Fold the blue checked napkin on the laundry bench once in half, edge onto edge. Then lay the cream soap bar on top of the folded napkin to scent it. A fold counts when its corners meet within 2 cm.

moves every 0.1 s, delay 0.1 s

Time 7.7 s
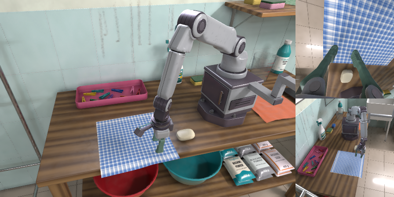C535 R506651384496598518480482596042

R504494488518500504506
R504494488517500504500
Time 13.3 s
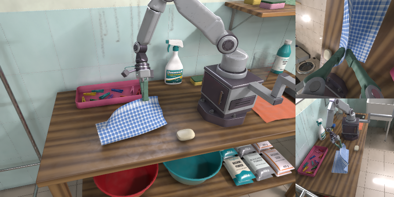C535 R494630430511586449477552582002

R502537521487498493500
R503539515491498495500
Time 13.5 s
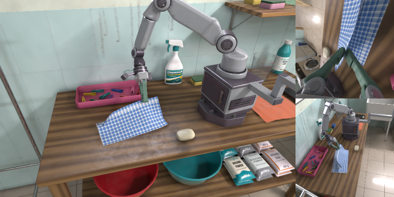C535 R494638435516578440479562575002

R504538507495498497500
R504533501499499498500
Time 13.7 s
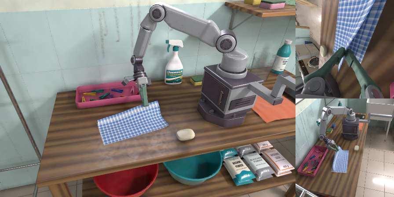C535 R495648438521573435480568570002

R504524500
R502514500500499500500
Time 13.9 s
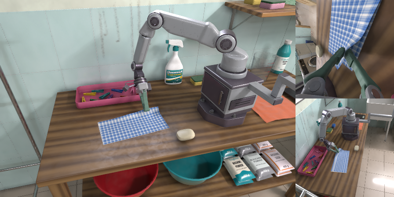C535 R496653438522573435480568570002

R500506500
hold
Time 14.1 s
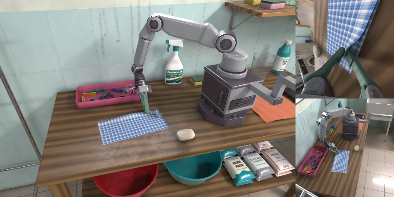C535 R496655438522573435480568570002

R500500500
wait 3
R500495501500500500514
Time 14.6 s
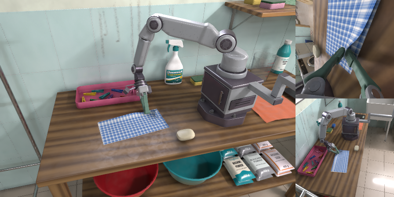C535 R496655438522573435480568570002

R500491502500500500534
R499490504
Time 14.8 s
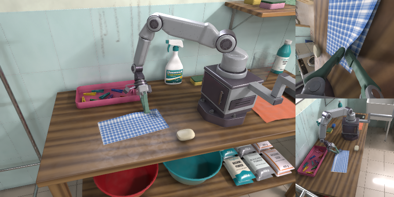C535 R496654438522573435480568570005

R499490505500500499540
R500490505500500499526
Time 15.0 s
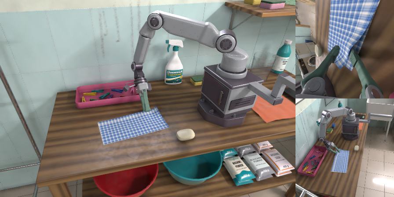C535 R496651440522573435480568570050

R499490506501500500512
R499489504502500501500
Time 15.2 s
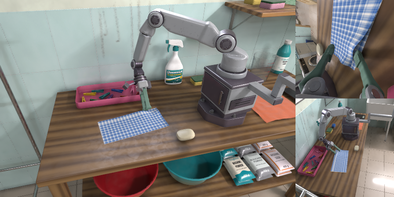C535 R495649441522573436480568571062

R499487504503500501510
R499481505505500502500
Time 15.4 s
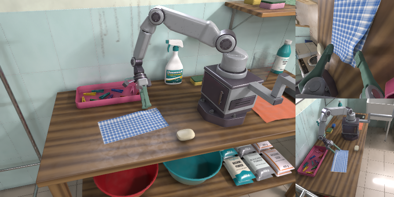C535 R495647441522575437480567572065

R498476505507501502509
R498476505508501502500
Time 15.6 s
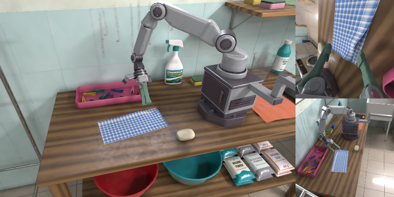C535 R495641443520579441479562576080

R499480505507500502500
R499489503
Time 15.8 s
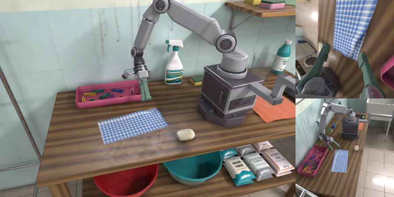C535 R494636444518582446478557579080

R500496501
hold
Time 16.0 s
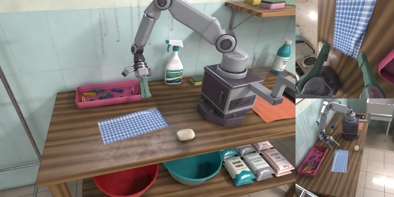C535 R494635444518583447478556580080

hold
R498505500498499499493
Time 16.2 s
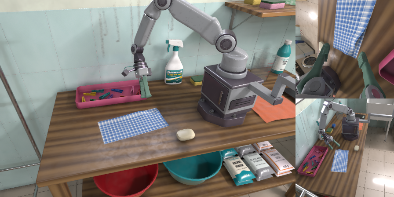C535 R494635444518582446478556579080

R495511501496498499478
R492517502493497499500
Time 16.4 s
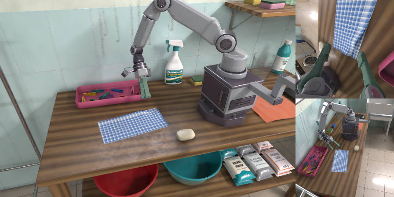C535 R494637444519581445477558578068

R491521502491496498485
R491522502490496498500
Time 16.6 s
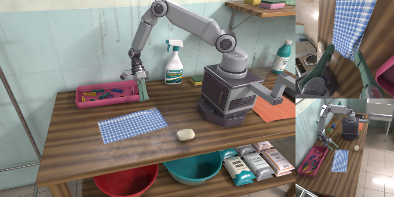C535 R491642445523576439476565572048

R492521501491496498494
R496519496494497499500
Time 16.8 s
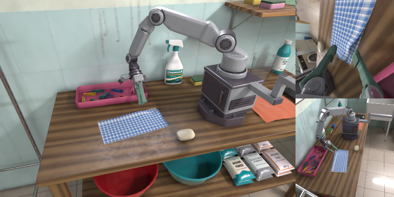C535 R490647445526571435475570567042

R501517492
R503510490
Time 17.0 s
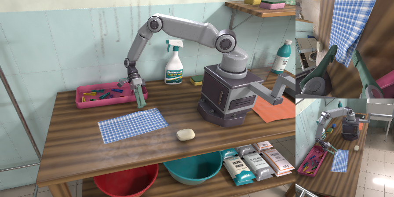C535 R490650444527570434474572565042

R503504491500500500500
R502501494
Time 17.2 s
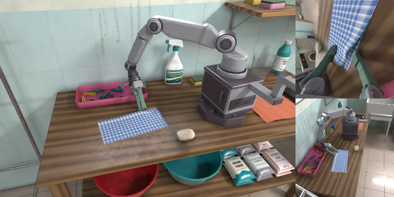C535 R490651442527570434474572565042

R501500498
hold
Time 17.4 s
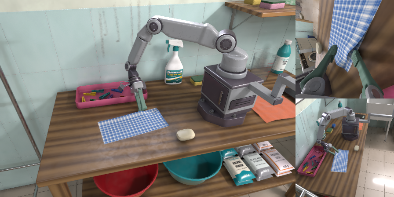C535 R491652441527570434474572565042

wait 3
R502500495
R504500489
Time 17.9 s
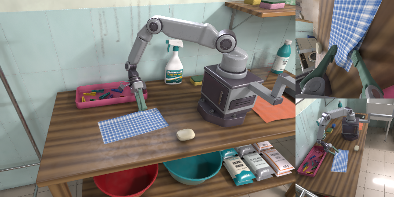C535 R491652441527570434474572565042

R506500485
R508500485
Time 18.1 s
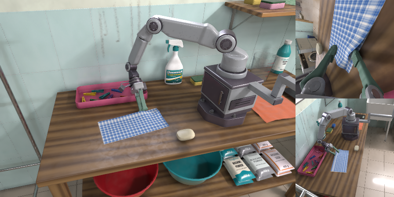C535 R492652439527570434474572565042

R511500490
R513500496501500500500
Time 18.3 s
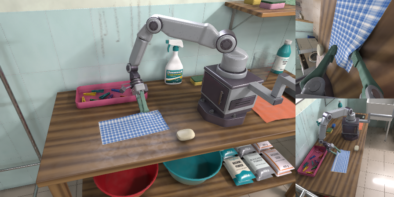C535 R493652435527570434474572565042

R515500502502500501500
R515500506502500501500
